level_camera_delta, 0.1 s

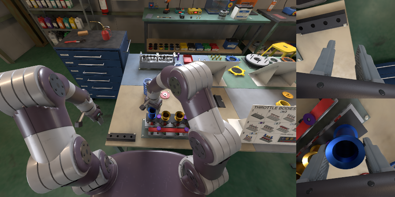R 30 631 390, 0 100 -1, -85 0 53, 61. L -296 613 308, 0 100 0, -91 0 41, 38. Base. Head 0 52. Camera 1605, 0 79 61, 100 0 0

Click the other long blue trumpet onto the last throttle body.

R500508499500500500490 L500500500 B500500500 E501500
